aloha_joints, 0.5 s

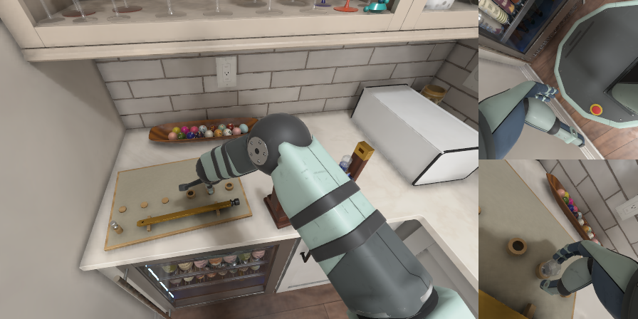R joints 116 -13 22 80 27 1 13, 610 -47 965, -1 0 -100, 100 -10 -1, 44, tips 13 11 105, 20 67 106, 6 67 105, -8 34 55. L joints 16 -2 -2 34 1 18 3, 27 189 480, -61 0 -79, -79 0 61, 81, tips 13 10 103, 18 -89 104, 3 -89 105, -11 -90 102. Torso joints 827. Base. Head -15 45. Camera 132 -21 1563, 68 -19 -71, -26 -96 0
[0.271, -0.033, -0.029, 0.596, 0.026, 0.319, 0.046, 1.00, 0.013, 0.010, 0.103, 0.018, -0.089, 0.104, 0.003, -0.089, 0.105, -0.011, -0.090, 0.102, 2.019, -0.219, 0.378, 1.396, 0.468, 0.018, 0.236, 0.54, 0.013, 0.011, 0.105, 0.020, 0.067, 0.106, 0.006, 0.067, 0.105, -0.008, 0.034, 0.055, 0.827, 0.000, 0.000, 0.000, -0.267, 0.785]

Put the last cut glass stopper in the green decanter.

[0.271, -0.033, -0.029, 0.595, 0.026, 0.319, 0.046, 1.00, 0.013, 0.010, 0.103, 0.018, -0.089, 0.104, 0.003, -0.089, 0.105, -0.011, -0.090, 0.102, 2.019, -0.220, 0.378, 1.396, 0.468, 0.019, 0.236, 0.35, 0.013, 0.019, 0.105, 0.020, 0.057, 0.106, 0.006, 0.059, 0.105, -0.008, 0.034, 0.055, 0.827, 0.000, 0.000, 0.000, -0.267, 0.786]
